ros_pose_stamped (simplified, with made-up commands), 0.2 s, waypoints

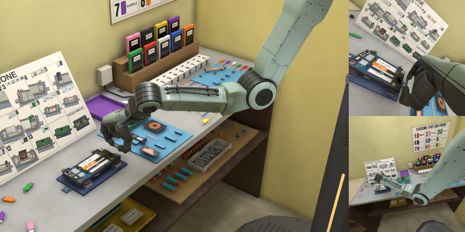R 511 416 53, 3 0 -100, 99 -15 3, 13, tips 22 34 129, 23 77 131, 8 54 76, -13 52 67. Camera -282 1248 874, 48 -70 -52, -82 -57 1
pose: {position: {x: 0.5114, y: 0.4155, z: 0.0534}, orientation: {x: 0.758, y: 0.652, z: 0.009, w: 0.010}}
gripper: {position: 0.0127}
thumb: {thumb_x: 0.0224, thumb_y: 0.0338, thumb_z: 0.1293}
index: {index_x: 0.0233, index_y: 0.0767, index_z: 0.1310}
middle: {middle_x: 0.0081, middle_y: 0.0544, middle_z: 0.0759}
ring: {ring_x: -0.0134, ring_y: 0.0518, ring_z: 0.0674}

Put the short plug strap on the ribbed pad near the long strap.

pose: {position: {x: 0.4901, y: 0.3764, z: 0.0535}, orientation: {x: 0.758, y: 0.652, z: 0.008, w: 0.010}}
gripper: {position: 0.0000}
thumb: {thumb_x: 0.0223, thumb_y: 0.0402, thumb_z: 0.1264}
index: {index_x: 0.0244, index_y: 0.0691, index_z: 0.1276}
middle: {middle_x: 0.0081, middle_y: 0.0545, middle_z: 0.0759}
ring: {ring_x: -0.0133, ring_y: 0.0519, ring_z: 0.0674}
